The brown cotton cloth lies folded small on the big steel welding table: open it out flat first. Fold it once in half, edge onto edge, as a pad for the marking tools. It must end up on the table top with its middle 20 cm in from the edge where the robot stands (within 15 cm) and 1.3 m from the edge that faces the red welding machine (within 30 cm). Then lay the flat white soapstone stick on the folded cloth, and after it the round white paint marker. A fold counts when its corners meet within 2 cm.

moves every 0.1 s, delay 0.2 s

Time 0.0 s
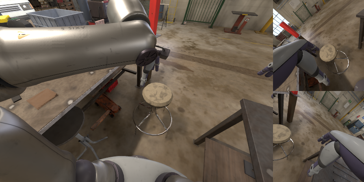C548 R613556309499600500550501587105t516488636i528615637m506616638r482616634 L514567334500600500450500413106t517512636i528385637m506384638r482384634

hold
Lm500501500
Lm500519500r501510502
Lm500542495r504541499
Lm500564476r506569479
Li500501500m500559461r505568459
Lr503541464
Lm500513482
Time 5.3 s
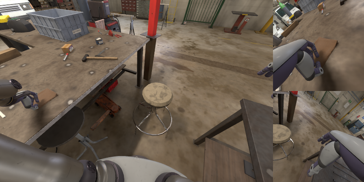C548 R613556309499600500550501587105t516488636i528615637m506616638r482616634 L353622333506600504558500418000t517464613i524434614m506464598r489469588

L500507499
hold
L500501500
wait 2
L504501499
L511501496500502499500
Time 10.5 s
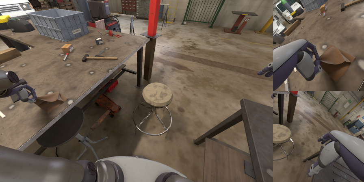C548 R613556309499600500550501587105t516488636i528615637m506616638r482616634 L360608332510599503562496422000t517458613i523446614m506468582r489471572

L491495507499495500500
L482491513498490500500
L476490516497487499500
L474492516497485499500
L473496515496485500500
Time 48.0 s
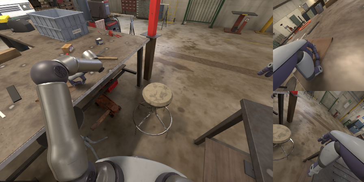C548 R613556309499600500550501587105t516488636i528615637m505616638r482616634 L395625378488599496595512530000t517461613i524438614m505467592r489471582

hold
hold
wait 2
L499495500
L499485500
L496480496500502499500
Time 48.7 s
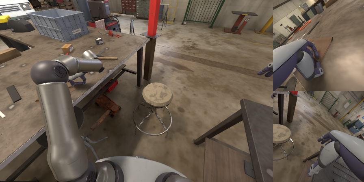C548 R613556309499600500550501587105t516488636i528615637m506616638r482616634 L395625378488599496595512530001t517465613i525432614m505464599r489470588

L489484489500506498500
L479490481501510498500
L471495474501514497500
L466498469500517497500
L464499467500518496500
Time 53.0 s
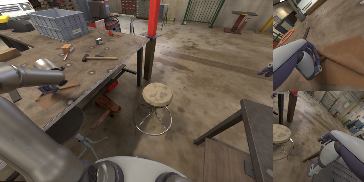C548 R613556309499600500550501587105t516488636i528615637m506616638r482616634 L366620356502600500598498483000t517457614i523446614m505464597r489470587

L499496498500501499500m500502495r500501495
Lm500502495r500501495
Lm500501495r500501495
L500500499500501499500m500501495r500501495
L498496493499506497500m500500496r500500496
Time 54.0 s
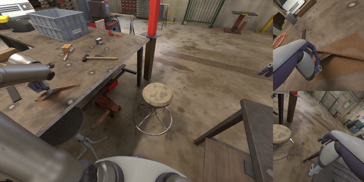C548 R613556309499600500550501587105t516488636i528615637m506616638r482616634 L365613349513599495592486463000t517457613i523446614m505468583r489472573

L499504483499517498500
L499506483499517498500
L500508484500517499500
L500510486500517501500
L500512486500517501500
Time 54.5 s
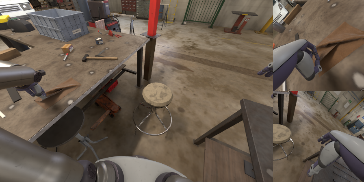C548 R613556309499600500550501587105t516488636i528615637m506616638r482616634 L364614339514598488575482437000t517457613i523446614m505468582r489472572

L499513488501517501500
L500512490502513501500
L500511492502508501500
L500510494501505501500
L500509496501504501500
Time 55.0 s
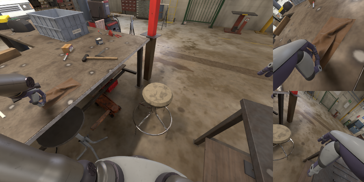C548 R613556309499600500550501587105t516488636i528615637m505616638r482616634 L364620333509599487554484417000t517457613i523446614m506468582r489472572

L501506497501503501500
hold
hold
hold
L500500498
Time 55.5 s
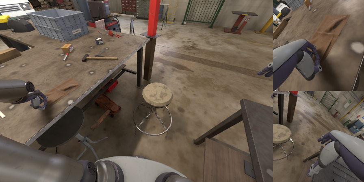C548 R613556309499600500550501587105t516488636i528615637m505616638r482616634 L364624331506599488548487414000t517457613i523446614m506468582r489472572

L501501496
L501501494
L501500494
L501500495
L501501496
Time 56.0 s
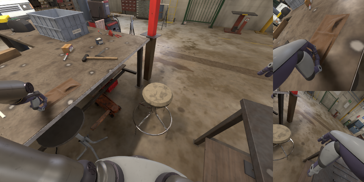C548 R613556309499600500550501587105t516488636i528615637m505616638r482616634 L364624329506599488549486414000t517457613i523446614m505468582r489472572

L500501497
hold
hold
hold
L497499500
L495498500
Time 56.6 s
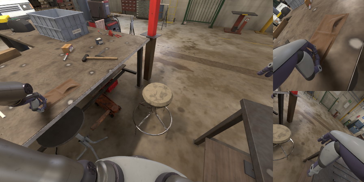C548 R613556309499600500550501587105t516488636i528615637m506616638r482616634 L365624327506599488549486414000t517457613i523446614m505468582r489472572

L493498501
L493498501
L493498501
L494498500
L496499500
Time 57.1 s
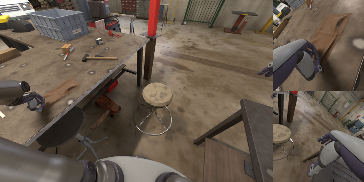C548 R613556309499600500550501587105t516488636i528615637m505616638r482616634 L362624327506599488549486414000t517457613i523446614m505468582r489472572

hold
hold
L503502499
L506503498
L507503497
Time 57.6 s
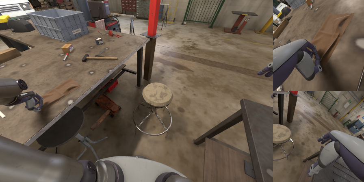C548 R613556309499600500550501587105t516488636i528615637m506616638r482616634 L360623328506599488549486414000t517457613i523446614m506468582r489472572

L506503497
L506503497
L506503498500500499500
hold
L501501500
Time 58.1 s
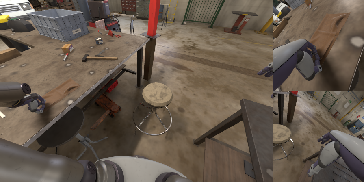C548 R613556309499600500550501587105t516488636i528615637m506616638r482616634 L364625326507599488549486414000t517457613i523446614m506468582r489472572

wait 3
Lt501500499i500498499m500499504r500500503
Lt500505499i501489500m500497510r500499509
Lt500508499i501486500m500497513r500499513
Lt500509501i501486501m500497512r500498512
Lt501508503
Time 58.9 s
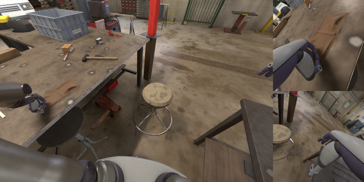C548 R613556309499600500550501587105t516488636i528615637m506616638r482616634 L364625326507599488548486414000t517458612i524443613m505467586r489471576

Lt500504500
Lt500502500
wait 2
L500498500
L499490500500496500500
L498481499500491500500
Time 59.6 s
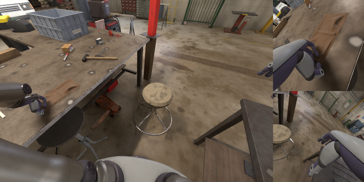C548 R613556309499600500550501587105t516488636i528615637m506616638r482616634 L364625326507599488548486414005t517469613i525429614m505464598r489469588

L495481499500487501500
L490485499500485501500
L485490499500483500500
L483494499500482500500
L482497500500482501500
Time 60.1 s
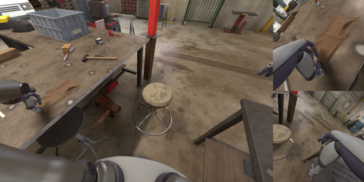C548 R613556309499600500550501587105t516488636i528615637m506616638r482616634 L362618326508599489563487423005t517469613i525429614m506464598r489469588

L481497499500482501500
L481497499500481501500
L481496499500481501500
L481496499501482501500
L482496499501482501500
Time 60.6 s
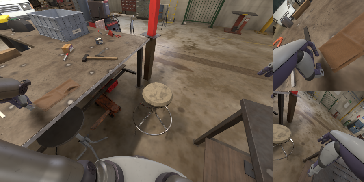C548 R613556309499600500550501587105t516488636i528615637m506616638r482616634 L353615325511599493585487449005t517469613i525429614m505464598r489469588

L482496499500482501500
L482497499499482501500
L481498499500481501500
L482498499500482501500
L482498499500482501500
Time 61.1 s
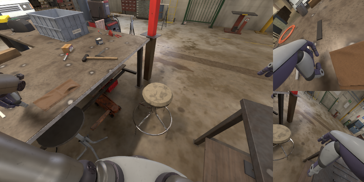C548 R613556309499600500550501587105t516488636i528615637m505616638r482616634 L343613325512599497597488481006t517469613i525429614m505464598r489469588

L482499499500482501500
L482500498499482502500
L482502498499482502500
L482502497499482502500
L482503497498482502500
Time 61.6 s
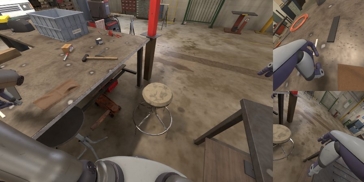C548 R613556309499600500550501587105t516488636i528615637m506616638r482616634 L333612324510599501598490515006t517469613i525429614m506464598r489469588

L482504498498482502500
L482505498499481502500
L483504497499482502500
L482505497498482502500
L481505497498482502500
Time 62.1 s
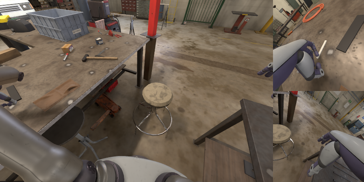C548 R613556309499600500550501587105t516488636i528615637m506616638r482616634 L323614323506600502588493547006t517469613i525429614m506464598r489469588

L482505497499482502500
L483505497499482502500
L482505497498482502500
L481505497498482502500
L483505498499483502500
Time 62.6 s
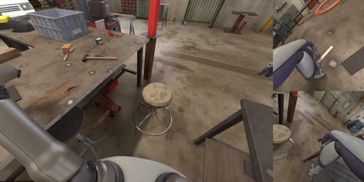C548 R613556309499600500550501587105t516488636i528615637m505616638r482616634 L313617321502600502567497574006t517469613i525429614m505464598r489469588

L490503499499490501500
hold
hold
hold
L501509500
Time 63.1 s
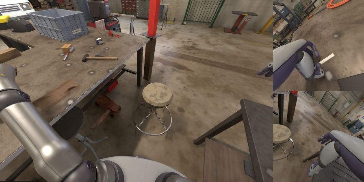C548 R613556309499600500550501587105t516488636i528615637m505616638r482616634 L306618320500600500548500588006t517469613i525429614m506464598r489469588

L501517500
L500517500
L500512501
L500509500
L500507500
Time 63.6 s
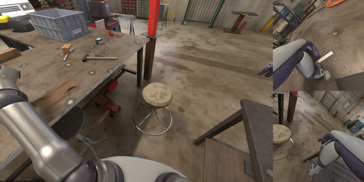C548 R613556309499600500550501587105t516488636i528615637m505616638r482616634 L306624320500600500548500587006t517469613i525429614m506464598r489469588

L500504500
hold
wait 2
Lt500497500i500503500
L500501500t500495500i500505500
hold
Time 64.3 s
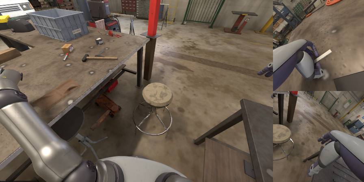C548 R613556309499600500550501587105t516488636i528615637m505616638r482616634 L306627320500600500548500587005t517469613i525429614m505464598r489469588

Li500504501
Li500504501
Lt500498500i500505501
Lt500497499i500505500
Lt500500499i500500499
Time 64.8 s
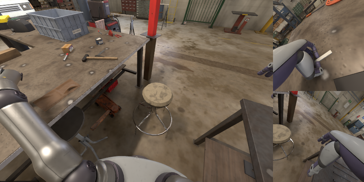C548 R613556309499600500550501587105t516488636i528615637m505616638r482616634 L306627320500600500548500587000t517464613i524436614m505464598r489469588

Lt501498498i500501498m500501496r500501496
Lm500502495r500502495
Lt501497499i500503499m500502495r500501495
Lt500498499m500502495r500501495
Lm500502495r500501495
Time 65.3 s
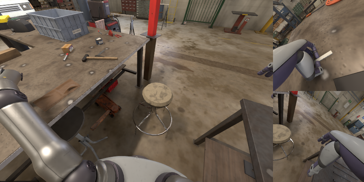C548 R613556309499600500550501587105t516488636i528615637m506616638r482616634 L306627320500600500548500587000t518462612i524437613m505465594r489471584

Lm500502495r500501495
L500501500m500501495r500501495
L500500500m500501495r500501495
L500497500
L500493500i500504498m500500496r500499497
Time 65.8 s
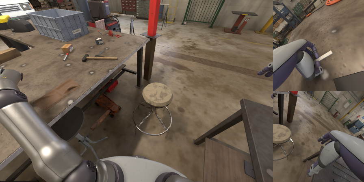C548 R613556309499600500550501587105t516488636i528615637m505616638r482616634 L306627320500600500548500587000t518462613i524437614m505468587r489472576

L500491500
L500491500t500498499i500504499
L500491500r500500499
L500491500
L500494500500499500500i500504497
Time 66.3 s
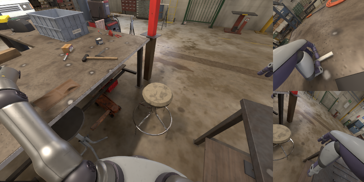C548 R613556309499600500550501587105t516488636i528615637m506616638r482616634 L306623320500600500549500587000t518461613i524439614m505468582r489471572

hold
hold
hold
L508494503500505500500
L517488506500509500500
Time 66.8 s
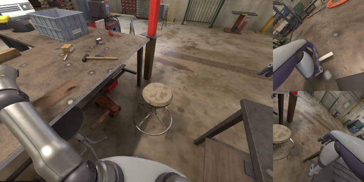C548 R613556309499600500550501587105t516488636i528615637m506616638r482616634 L307621320500600500548500588000t517461613i524438615m505468582r489472572

L523486507500513500500
L525491508500515500500
L526495509501517500500
L527499510501518500500
L527500510500518500500
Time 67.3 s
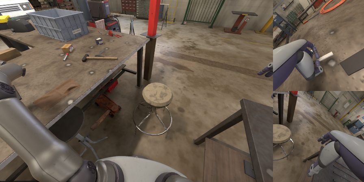C548 R613556309499600500550501587105t516488636i528615637m505616638r482616634 L317616324500600500565500576000t518461613i524438615m505468582r489472572

L526500509500518499500
L527500510500519499500
L527499510500519500500
L527500510500519500500
L525500509501518499500
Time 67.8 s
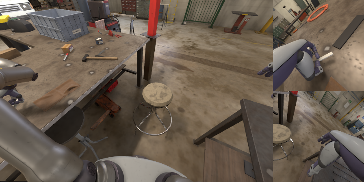C548 R613556309499600500550501587105t516488636i528615637m506616638r482616634 L331616329500600500587500549000t518461613i524438615m506468582r489472572

L525500510501518499500
L526499510500519500500
L526500510500519500500
L526500510500518499500i500505496
L526500510500518499500t499500500
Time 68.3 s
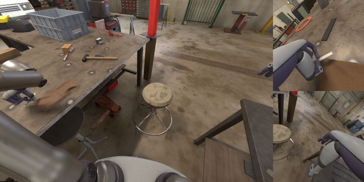C548 R613556309499600500550501587105t516488636i528615637m506616638r482616634 L345616334499600500599501516000t518461613i524438615m506468582r489472572

L526500510500519499500
L526501510501519499500
L524503509501517500500
L521507508500514500500
L519511507500512499500
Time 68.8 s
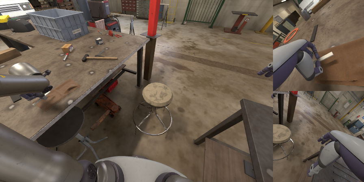C548 R613556309499600500550501587105t516488636i528615637m505616638r482616634 L359616340500600500598500481000t517462614i524439614m506468582r489472572

L516512506500511499500
L513511505500509500500
L508507503501505500500t500498498
hold
L500500500500500499500
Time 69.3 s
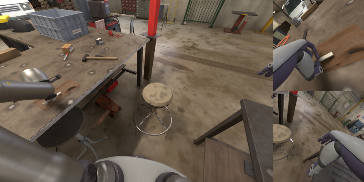C548 R613556309499600500550501587105t516488636i528615637m505616638r482616634 L368622343499600499592500462000t517462614i524439614m505468582r489472572

hold
hold
L500503500
L500506500
L500508500
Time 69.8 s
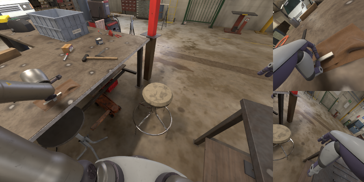C548 R613556309499600500550501587105t516488636i528615637m506616638r482616634 L368622343500600500592500462000t517462614i524439614m505468582r489472572

L500507500
L500504500
hold
hold
Lt500499499i500502499
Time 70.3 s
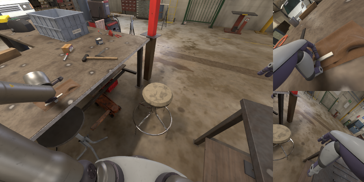C548 R613556309499600500550501587105t516488636i528615637m505616638r482616634 L368625343500600500592500462000t517462614i524439614m506468582r489472572

Lt499500500i500500501
Lt500501500i500499500
Lt500502501i500498500
Lt500504500i500496499m500500501r500500501
Lt500507500i501491500m500498508r500499508
Lt500509499i501488500m500497510r500499512
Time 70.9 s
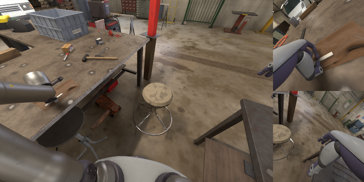C548 R613556309499600500550501587105t516488636i528615637m505616638r482616634 L368625343500600500592500462000t517463614i524438614m506468582r489472572

Lm500497510r500498512
Lm500498508r500499508
Lm500498506r500499504
Lm500499504r500499502
hold
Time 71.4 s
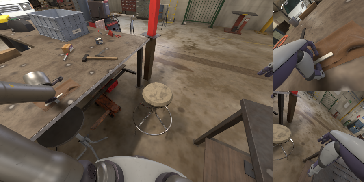C548 R613556309499600500550501587105t516488636i528615637m505616638r482616634 L368625343500600500592500462011t517472613i525425614m506465594r489470585

L499495500500499500500m500500501r500500501
L499485499500496501500r500500501
L496480495500491500500
L490484489500487499500
L484490483500485499500
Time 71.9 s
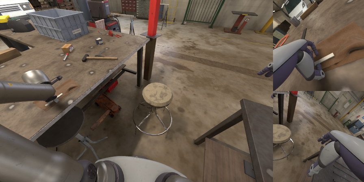C548 R613556309499600500550501587105t516488636i528615637m505616638r482616634 L368622343500600500593500464012t517473613i525425614m506464598r489469588

L480493479500483500500
L477494477499482500500
L477495476499482499500
L478496476500482499500
L478496477500482500500
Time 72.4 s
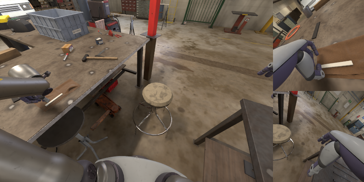C548 R613556309499600500550501587105t516488636i528615637m506616638r482616634 L359616334501600501600499492012t517473613i525425614m506464598r489469588

L478496477499482500500
L478496477499482499500
L478497477500482499500
L478499478500482500500
L479500479499482501500
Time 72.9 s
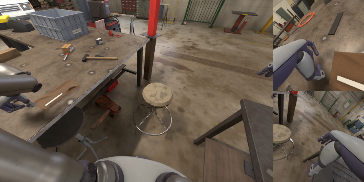C548 R613556309499600500550501587105t516488636i528615637m505616638r482616634 L347614321503600501597497526012t517473613i525425614m505464598r489469588

L480501480499482501500
L481503480499482501500
L481504480499481501500
L481504481499482501500
L480504481499482501500
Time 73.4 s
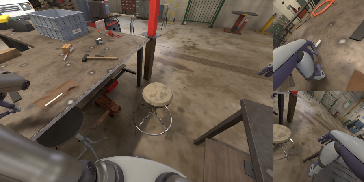C548 R613556309499600500550501587105t516488636i528615637m505616638r482616634 L336614310502600502582497557012t517473613i525425614m505464598r489469588

L481504481498482501500
L481504481499482501500
L481504481499482501500
L480504481499482500500
L486504486499487500500
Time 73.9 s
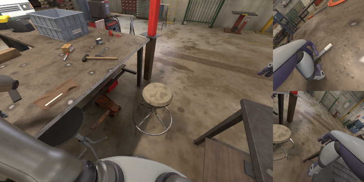C548 R613556309499600500550501587105t516488636i528615637m505616638r482616634 L326616299501600501558499581012t517473613i525425614m505464598r489469588

L493502493499494501500
hold
L500500500500500500500
hold
hold
